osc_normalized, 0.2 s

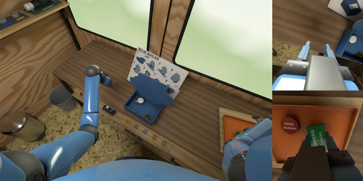R 281 -684 40, -14 2 -99, 12 99 0, 51. L 618 194 164, 31 -15 -94, -42 -91 0, 50. Base. Head 0 56. Camera 102 -1 860, 56 0 -83, 0 -100 0

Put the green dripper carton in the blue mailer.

[0.065, 0.137, 0.241, 0.000, -0.001, 0.236, 0.19, 0.000, 0.000, 0.000, 0.000, 0.000, 0.000, -0.07, 0.000, 0.000, 0.000, 0.000, 0.000]
